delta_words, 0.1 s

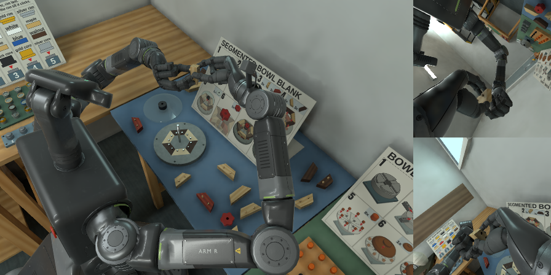R -24 547 647, -92 26 30, 29 -8 95, 10, tips 15 29 124, 15 64 126, 6 45 63, -10 43 56, -22 42 51. L -45 572 654, 92 -28 -28, 28 -5 96, 20, tips 15 -29 124, 24 -64 125, 6 -64 125, -10 -40 61, -21 -40 55. Base. Camera 931, -1 79 61, 100 1 0

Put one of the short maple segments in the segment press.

R right 0 close 10t500502499i500498499m500500500r500500500l501499500 L right 0 close 15t503473490i498514496m500513494r500500497l501500499 B500500500
